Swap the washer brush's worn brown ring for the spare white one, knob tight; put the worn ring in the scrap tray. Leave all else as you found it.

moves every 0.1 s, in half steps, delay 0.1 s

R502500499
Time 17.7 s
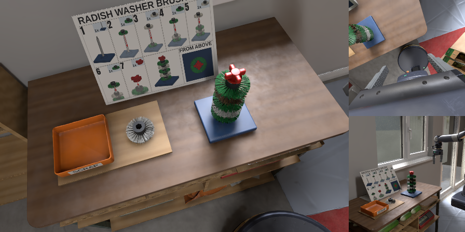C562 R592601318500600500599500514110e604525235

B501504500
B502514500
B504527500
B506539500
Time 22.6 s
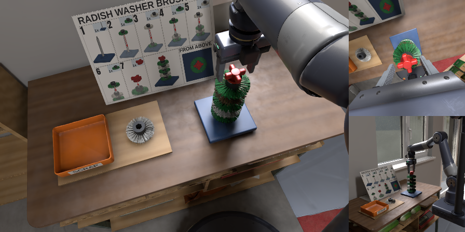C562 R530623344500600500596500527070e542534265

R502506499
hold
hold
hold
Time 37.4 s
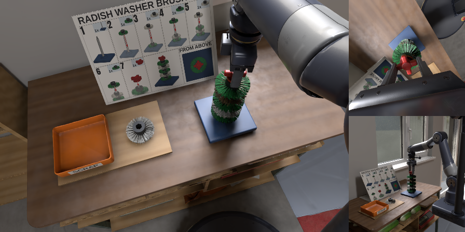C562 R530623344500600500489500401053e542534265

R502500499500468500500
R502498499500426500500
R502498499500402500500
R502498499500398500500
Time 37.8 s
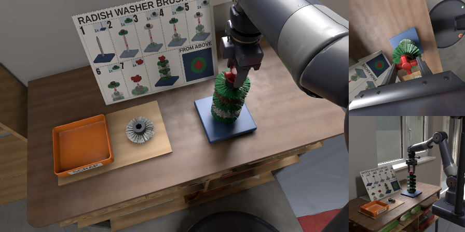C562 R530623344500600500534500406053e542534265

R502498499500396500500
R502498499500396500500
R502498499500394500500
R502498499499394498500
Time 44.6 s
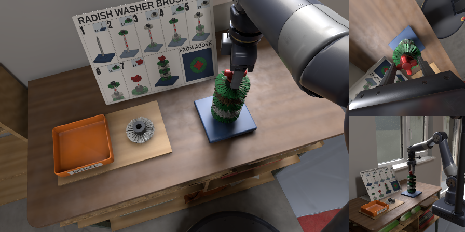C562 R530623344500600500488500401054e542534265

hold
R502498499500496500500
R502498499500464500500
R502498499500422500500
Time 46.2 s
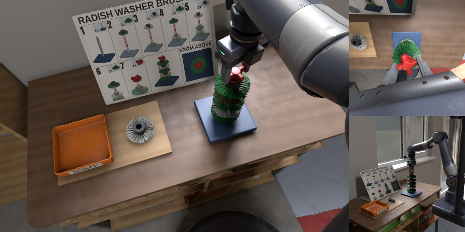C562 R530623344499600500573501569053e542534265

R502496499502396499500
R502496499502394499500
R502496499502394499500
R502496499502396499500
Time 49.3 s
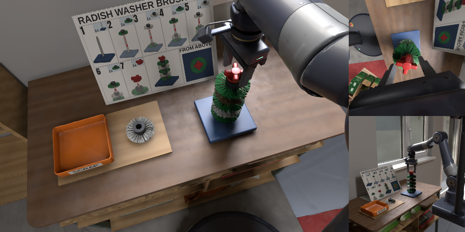C562 R530622344500600500476500597063e542534265

R500500497501604502500
R502498499501606502500
R502498499500604500500
R500498500500606500500
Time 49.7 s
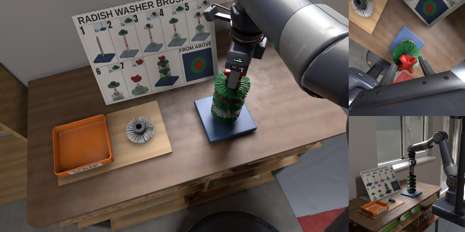C562 R530622344500600500552500586063e542534265

R502500499500604500500
R502500499500604500500
R502500499501606502500
R500500497501604502500
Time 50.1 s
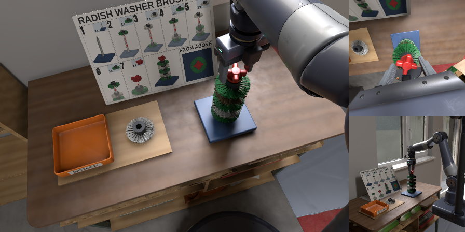C562 R530623344500600500597500524063e542534265

R500498497500604500500
R502498499500606500500
R502500499501604502500
R502500499501606502500
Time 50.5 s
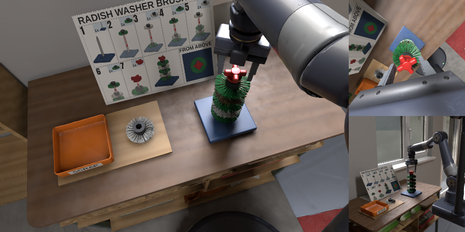C562 R530623344500600500590500457063e542534265

R500498500500604500500
R500498500500604500500
R500500497501604502500
R500500497501604502500
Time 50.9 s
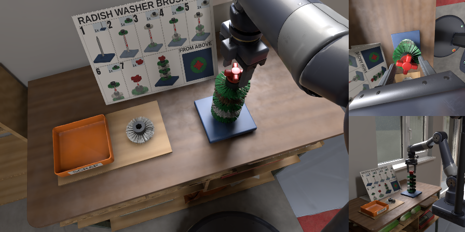C562 R530623344500600500525500403063e542534265

R502500499500580500500
R502500499500536500500
hold
R502498499
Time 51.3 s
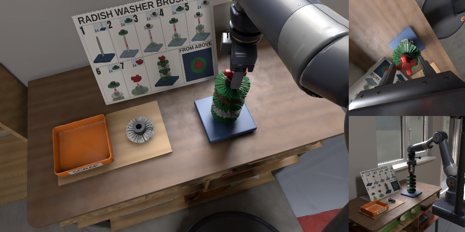C562 R530623344500600500488500401063e542534265

R502498499500498500477
hold
hold
hold
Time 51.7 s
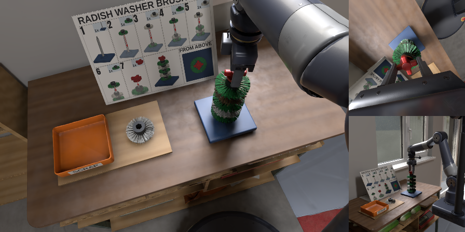C562 R530623344500600500489500401053e542534265

hold
R502498499500472500500
R502498499500430500500
R500498497500404500500
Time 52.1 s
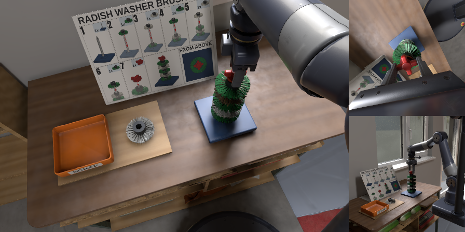C562 R530623344500600500513500401053e542534265

R500498497500398500500
R500498497500396500500
R500498497500394500500
R500498497500396500500
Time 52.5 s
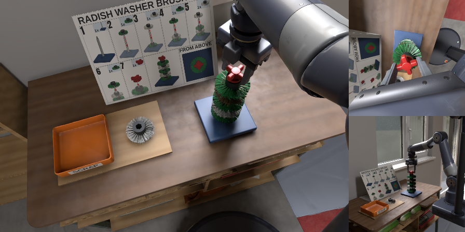C562 R530623344500600500579500439053e542534265

R500498497500396500500
R500496497499394498500
R500496497499396498500
R500496497500394500500
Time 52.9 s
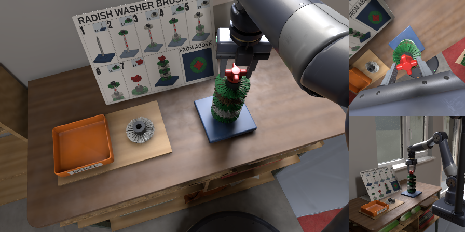C562 R530623344499600500599501513053e542534265

R502496499502396499500
R502496499502396499500
R502496499502396499500
R502496499502396499500
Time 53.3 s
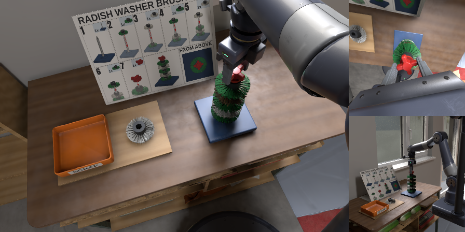C562 R530623344499600500562501578053e542534265

R502496499502394499500
R502496499502396499500
R502496499502394499500
R502496499502394499500
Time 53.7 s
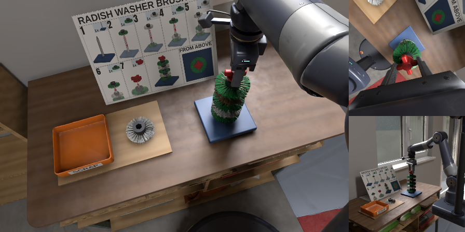C562 R530623344499600499487501599053e542534265

R502496499502396499500
R502494499502394499500
R502494499502394499500
R502494499502394499500
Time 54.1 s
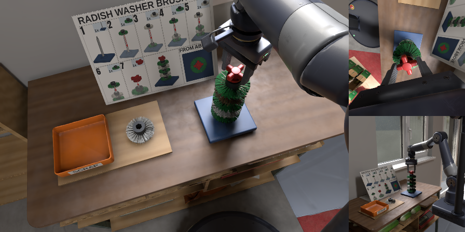C562 R530623344500600499421500561053e542534265

R502494499502396499500
R502494499502422499500
R502494499502464499500
hold
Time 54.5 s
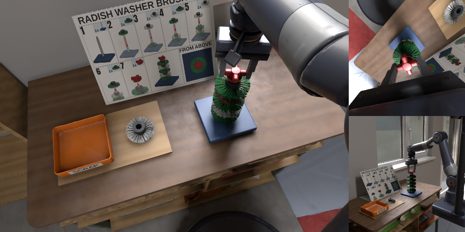C562 R530623344500600499401500511053e542534265

hold
R502498499500500500500
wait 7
R502498499500500500510
hold
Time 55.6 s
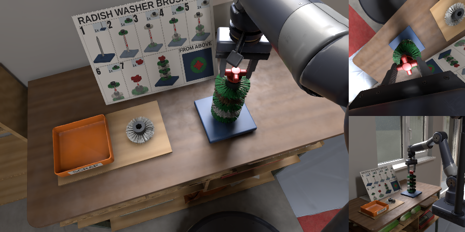C562 R530622344500600499401500511058e542534265

hold
hold
R500500497500502500500
R500498497503532500500
R502496499503574500500
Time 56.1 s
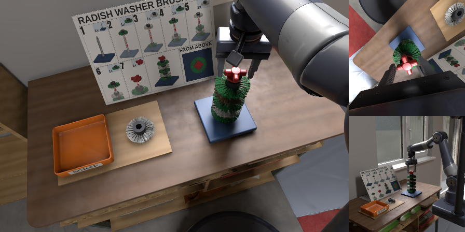C562 R530623344500600499401500514063e542534265

R502496499500598500500
R500498500500602500500
R500498500500606500500
R500498497501604502500
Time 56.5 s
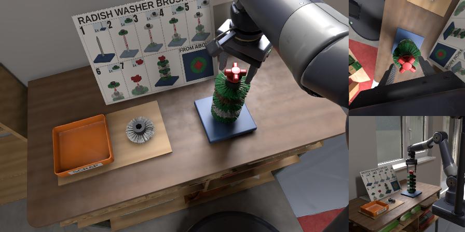C562 R530622344500600500434500575063e542534265

R502500499501606502500
R502500499500606500500
R502500499500606500500
R500498497500602500500
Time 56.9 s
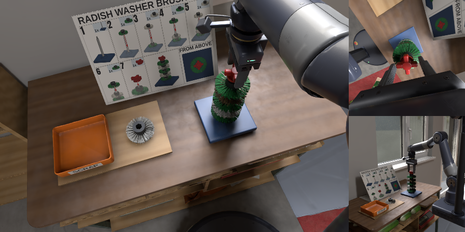C562 R530622344500600500508500600063e542534265

R500498497501602502500
R502500499501604502500
R502500499500606500500
R502500499500606500500
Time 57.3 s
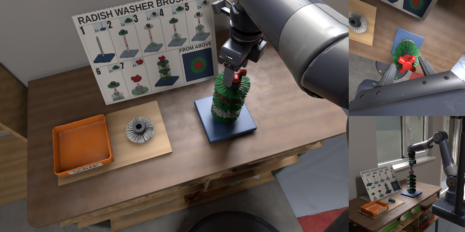C562 R530622344500600500576500565063e542534265

R502500499501602502500
R502498499501604502500
R502498499500606500500
R499500498500606500500
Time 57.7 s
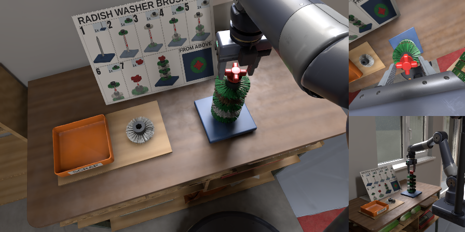C562 R530622344500600500600500493063e542534265

R499500498501604502500
R502498499501602502500
R503498498501604502500
R502500499500604500500
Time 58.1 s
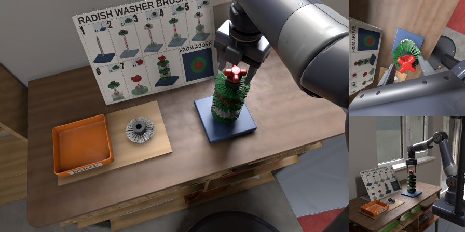C562 R530622344500600500572500431063e542534265

R502500499500604500500
R500500500501604502500
R502498499501572502500
R500498497500532500500
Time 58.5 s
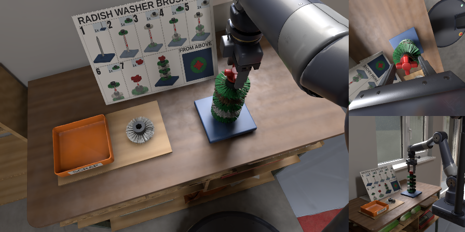C562 R530623344500600500496500400063e542534265

hold
R500500500500500500500
R502500499500500500477
hold
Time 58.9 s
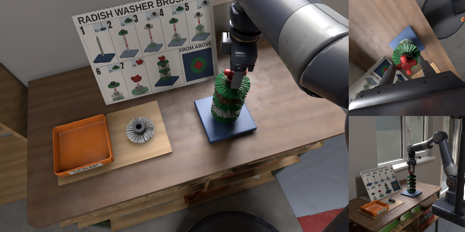C562 R530623344500600500489500401063e542534265

hold
hold
R502498499500498500500
R502498499500468500500
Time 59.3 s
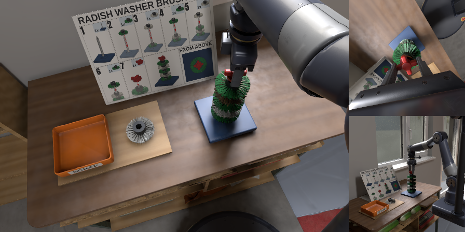C562 R530623344500600500489500401053e542534265

R502498499500424500500
R502496499500398500500
R502496499500394500500
R502496499500392500500
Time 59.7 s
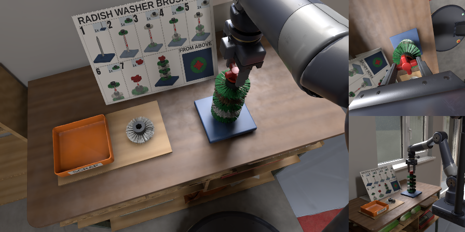C562 R530623344500600500545500410053e542534265

R502496499500392500500
R502496499500390500500
R502494499499392498500
R502494499499392498500
